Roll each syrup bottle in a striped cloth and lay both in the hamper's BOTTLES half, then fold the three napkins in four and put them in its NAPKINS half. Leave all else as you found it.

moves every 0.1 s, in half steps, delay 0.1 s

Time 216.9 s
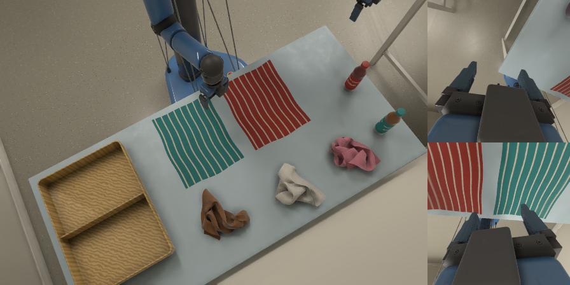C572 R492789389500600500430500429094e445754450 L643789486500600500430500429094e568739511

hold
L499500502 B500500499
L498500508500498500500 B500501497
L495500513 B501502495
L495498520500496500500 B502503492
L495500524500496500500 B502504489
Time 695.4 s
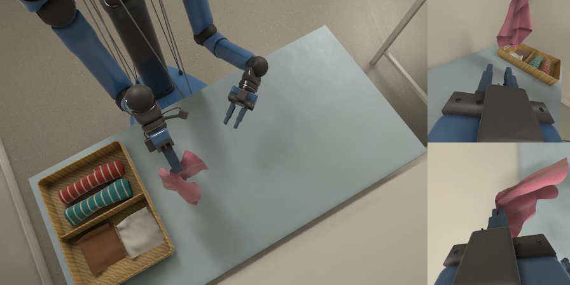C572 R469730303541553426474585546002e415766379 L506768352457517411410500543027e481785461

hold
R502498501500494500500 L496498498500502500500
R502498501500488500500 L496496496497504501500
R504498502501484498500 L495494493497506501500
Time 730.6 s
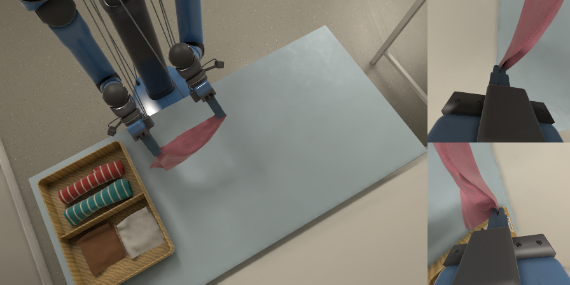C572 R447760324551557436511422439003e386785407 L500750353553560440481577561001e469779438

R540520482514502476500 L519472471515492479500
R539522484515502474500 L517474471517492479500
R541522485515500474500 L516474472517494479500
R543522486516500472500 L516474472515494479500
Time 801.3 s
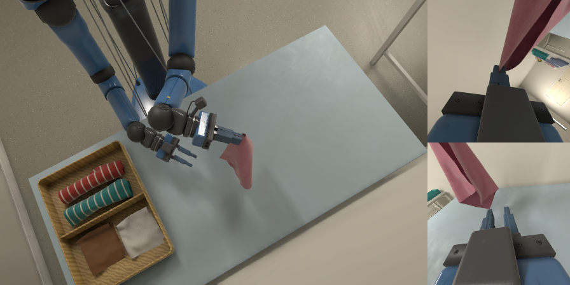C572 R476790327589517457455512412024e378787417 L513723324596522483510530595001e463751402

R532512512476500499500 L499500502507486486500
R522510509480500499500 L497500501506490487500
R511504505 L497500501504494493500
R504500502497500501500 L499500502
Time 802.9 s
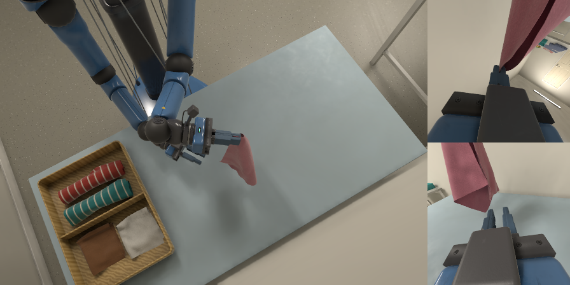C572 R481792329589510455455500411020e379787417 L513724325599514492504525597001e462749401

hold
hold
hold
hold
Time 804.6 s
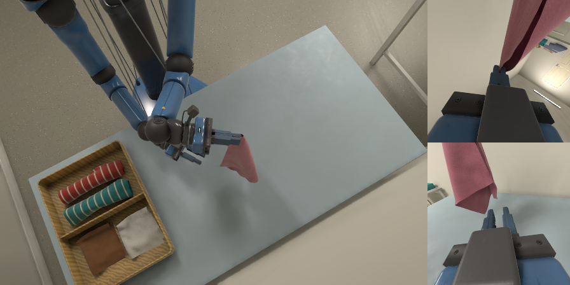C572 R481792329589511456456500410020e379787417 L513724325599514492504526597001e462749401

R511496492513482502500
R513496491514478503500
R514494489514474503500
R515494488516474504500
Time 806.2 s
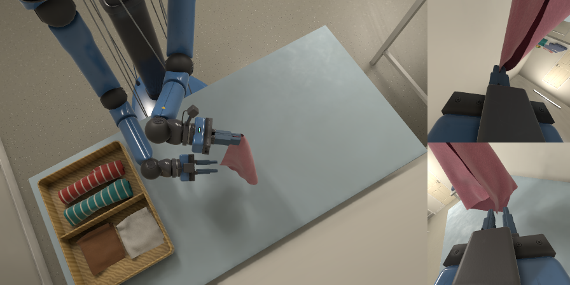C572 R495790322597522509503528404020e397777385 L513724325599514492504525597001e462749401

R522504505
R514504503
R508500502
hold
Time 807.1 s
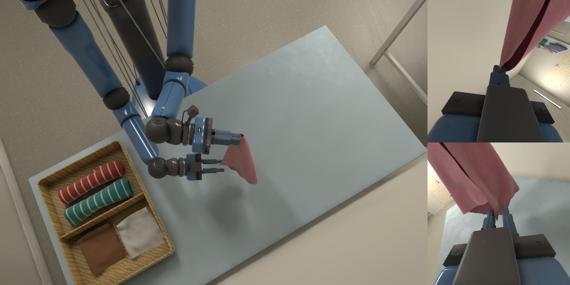C572 R500791323597522509502528404020e399776384 L513724324599514492504525597001e462749401

hold
R501500503
hold
hold
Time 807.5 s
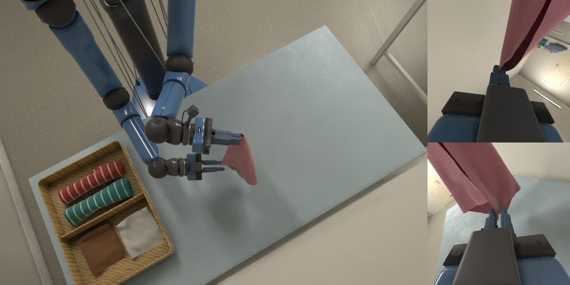C572 R500791323597522509502528404013e399776384 L513724324599514492504525597001e462749401

R500498500500500500495
hold
R501498503500500500494
hold
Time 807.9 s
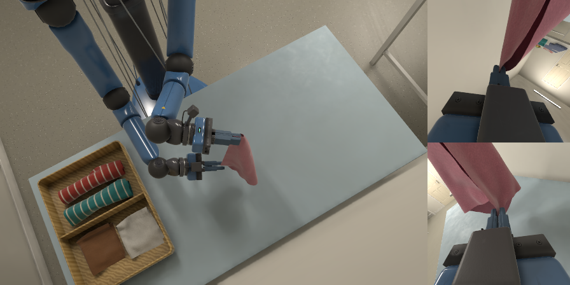C572 R500791323597522509502528404002e399776385 L513724324599514492504525597001e462749401

hold
hold
hold
hold
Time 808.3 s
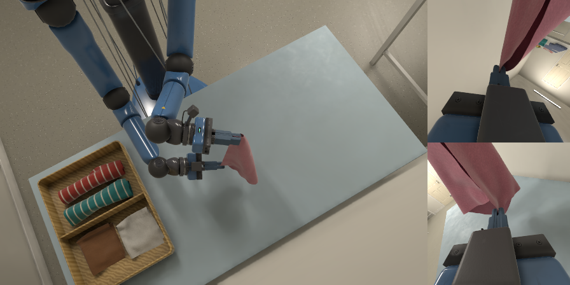C572 R500791323597522509502528404002e399776385 L513724325599514492504525597001e462749401

hold
hold
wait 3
R490490493493502505500 L503502504496502504500
R478480482485502512500 L504506506493504510500
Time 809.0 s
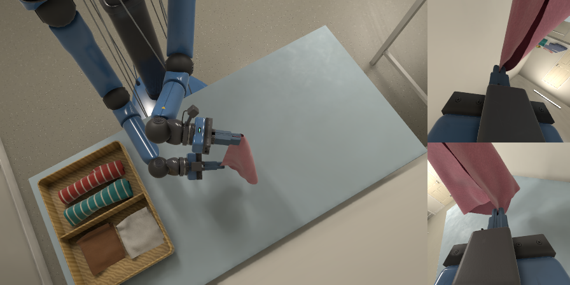C572 R500791323597522509502528404002e399776385 L513724325599514492504525597001e462749401

R469470478478500516500 L506508510491504513500
R463466475476502517500 L507510513488504514500
R461470480476502517500 L505512516487504516500
R460474486475502519500 L502514519487506518500
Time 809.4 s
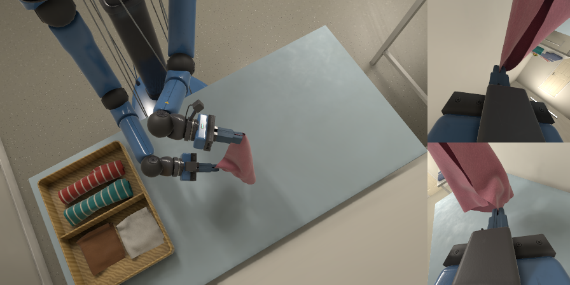C572 R494786318594533504499514401002e398776384 L514725326597522488505533594001e463752403

R459474493474502520500 L500518522486506520500
R456474498474502520500 L499520524483506521500
R454476502474502520500 L498520526483506521500
R454476502474502520500 L498520526484506519500
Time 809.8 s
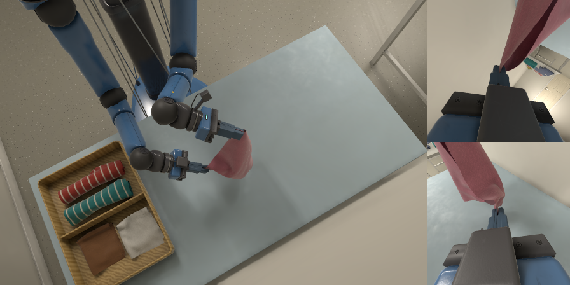C572 R483779316587548493497491400002e395778387 L514730331591536479503546589001e465758408

R456476503474502520500 L495522527486506520500
R458476503475500519500 L494522526486506520500
R462478505476500517500 L495520524486506520500
R463480506478502518500 L493520523487506518500
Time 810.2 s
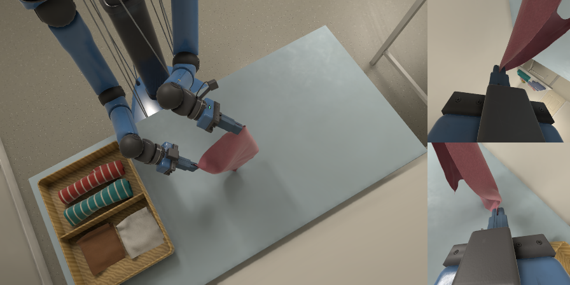C572 R475775317580557483498474403002e393779389 L513734336585544471500555584001e466762412

R467480508478502518500 L491520522487506518500
R467480508478502518500 L491520522487504518500
R466480510478502518500 L490520524487504516500
R468480511478500516500 L490520524487506516500
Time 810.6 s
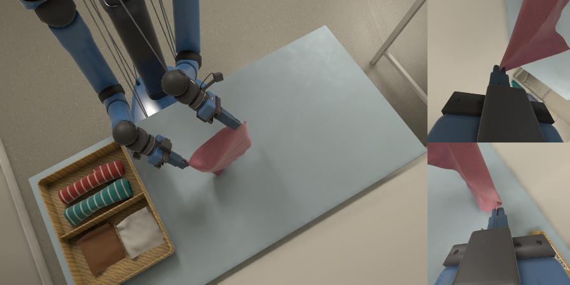C572 R466770318571564470502456410002e392780392 L511739342575553461495564577001e468768419

R468480511478500516500 L488520523487506516500
R468480511478502518500 L488520523487506516500
R468480511478502518500 L488520523487506518500
R467480512478502516500 L488520523485504517500
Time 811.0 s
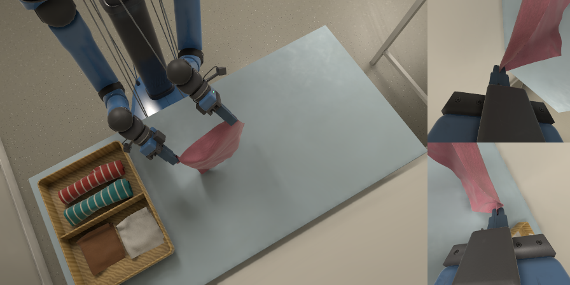C572 R459766320563566459507443418002e392781395 L509743347568557453491570571001e469772425

R466478514478502518500 L487520527485504517500
R465478516477502520500 L483520529486506520500
R463476520475502519500 L482522531485508521500
R462476521475502519500 L482524531483508521500
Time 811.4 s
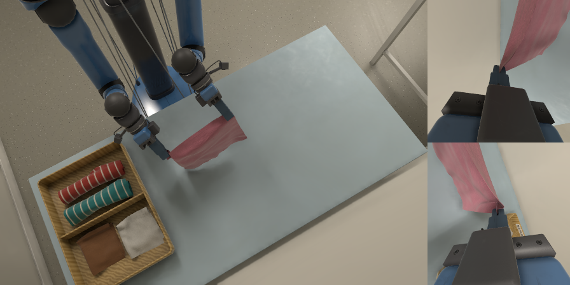C572 R452761323553566447515431429002e391782398 L506748352558560444483576563001e470777433

R464476522475502519500 L482522531483506521500
R468478520476502517500 L482518527486506520500
R473482513478500516500 L485514521487506516500
R480486508484500514500 L490512515489504512500
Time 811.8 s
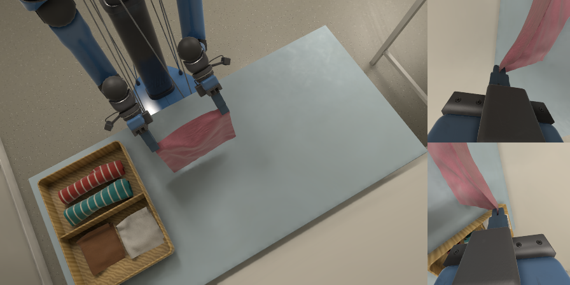C572 R443756329543561433525421444002e388784406 L501753359544560433474580554001e472783447

R490494506492502507500 L495506506494502508500
R497498501 L499502502
hold
hold
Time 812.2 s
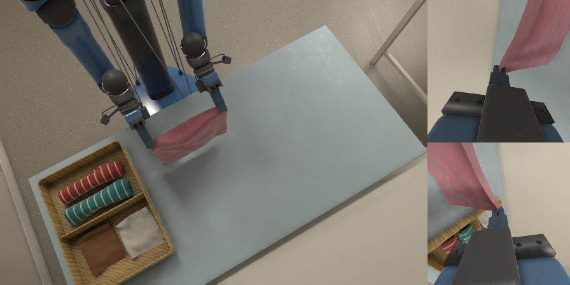C572 R441754329540559429528419449002e388785407 L500754361540559430471581551001e472783450

B499500500
B493500500
B481500500
B467500499
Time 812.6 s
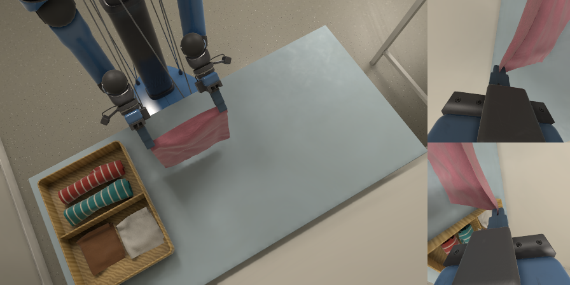C572 R441755330540559430528419448002e386785410 L500755362540559430470580552001e470783453

B456500499
B447500499
B441500500
B438500500
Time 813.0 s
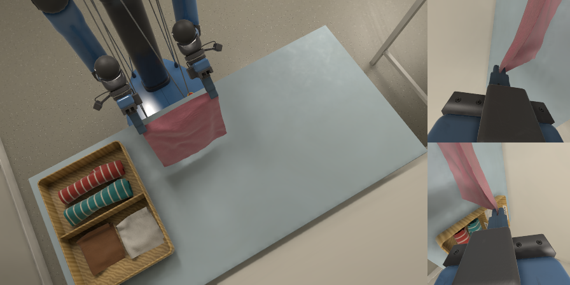C572 R432755345539559429528419448002e378785423 L491755377540559430471581552001e463783466

B440500499
B444500499
B451500500
B460500500
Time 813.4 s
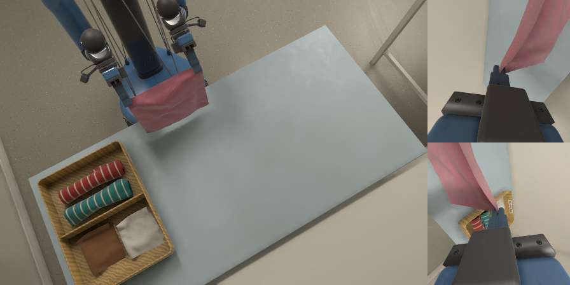C572 R418754369539559429528419448002e365785447 L477754401540559430471581551001e449783490

B472501499
B484501499
hold
hold
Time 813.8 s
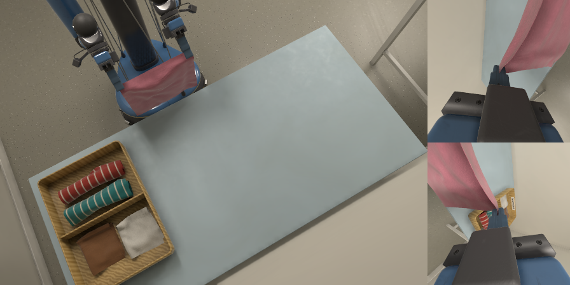C572 R411754382539558429528419449002e358785459 L470754413540559429471581551001e443783502

hold
hold
R497496505
hold
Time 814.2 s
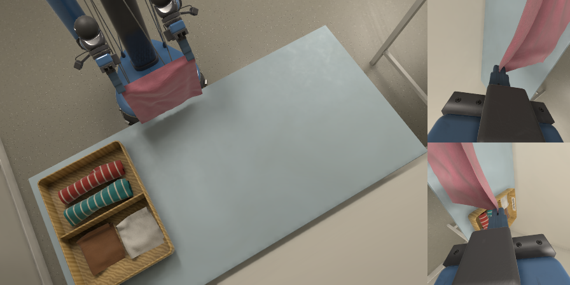C572 R412755380539559429528419448002e359785458 L471755411539559430471580552001e443783501

hold
hold
hold
hold
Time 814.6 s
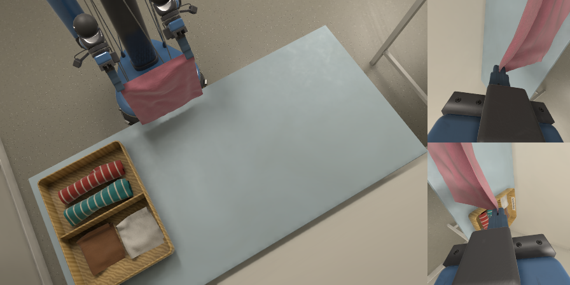C572 R411754381539559429528419448002e359785458 L471754412540559430471581551001e443783501

hold
hold
hold
hold
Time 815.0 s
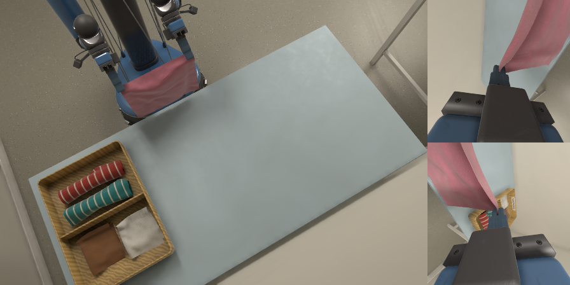C572 R412754381539559429528419448002e359785458 L471754412539559430471581551001e443783501

hold
hold
hold
hold
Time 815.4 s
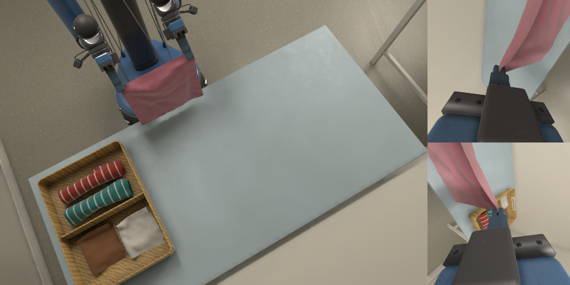C572 R412754381539559429528419448002e359785458 L471755412539559430471581552001e443783501

hold
hold
hold
hold
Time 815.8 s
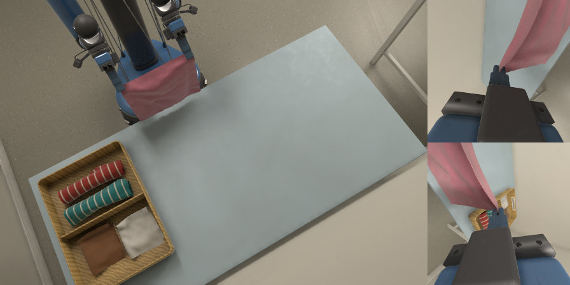C572 R412754381539559429528419448002e359785458 L471754412539559430471581551001e443783501

hold
hold
hold
hold
